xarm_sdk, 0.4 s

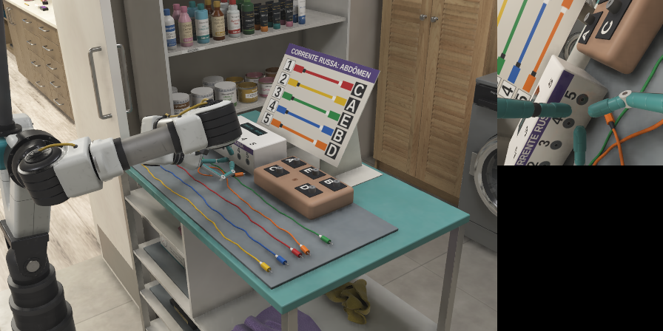R 658 -25 69, 94 -3 -34, -34 3 -94, 22, tips 0 -18 167, 15 9 166, -15 9 167. Base. Camera -175 -1384 832, 49 75 -44, 83 -56 -4
arm.set_servo_cartesian([657.7, -25.2, 68.7, -110.2, 0.8, -92.2])
arm.set_gripper_position(108)
arm.move_thumb(0.0, -17.7, 166.9)
arm.move_index(15.0, 8.5, 166.4)
arm.move_middle(-15.5, 8.6, 166.6)
base.move(0.0, 0.0, 0.0)

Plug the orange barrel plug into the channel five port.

arm.set_servo_cartesian([653.4, -29.7, 57.1, -123.5, 4.1, -104.8])
arm.set_gripper_position(106)
arm.move_thumb(0.0, -16.8, 167.3)
arm.move_index(15.3, 9.0, 167.5)
arm.move_middle(-14.1, 8.3, 167.2)
base.move(-0.1, -0.1, 0.0)
